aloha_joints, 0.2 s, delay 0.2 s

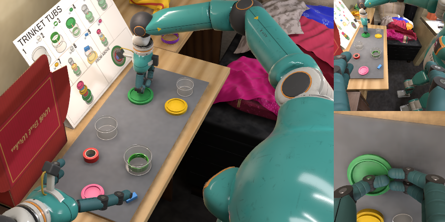R joints 72 78 -73 69 -82 72 -88, 513 -505 17, 1 1 -100, 7 -100 -1, 0, tips 0 -9 129, 12 6 130, -12 7 130. L joints 56 45 -5 111 -64 87 -120, 394 78 305, -18 -89 -43, -98 16 7, 126, tips 0 75 145, 12 -74 147, -12 -74 147. Torso joints 462. Base. Camera 80 581 1048, 22 -68 -70, -95 -32 1
[0.976, 0.790, -0.096, 1.934, -1.119, 1.511, -2.100, 1.00, 0.000, 0.075, 0.145, 0.012, -0.074, 0.147, -0.012, -0.074, 0.147, 1.251, 1.361, -1.266, 1.198, -1.439, 1.253, -1.537, 0.00, 0.000, -0.009, 0.129, 0.012, 0.006, 0.130, -0.012, 0.007, 0.130, 0.462, 0.000, 0.000, 0.000]

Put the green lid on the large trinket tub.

[0.978, 0.791, -0.096, 1.934, -1.119, 1.511, -2.100, 1.00, 0.000, 0.075, 0.145, 0.012, -0.074, 0.147, -0.012, -0.074, 0.147, 1.254, 1.365, -1.265, 1.202, -1.437, 1.256, -1.536, 0.00, 0.000, -0.004, 0.127, 0.012, 0.002, 0.129, -0.012, 0.002, 0.129, 0.462, 0.000, 0.000, 0.000]
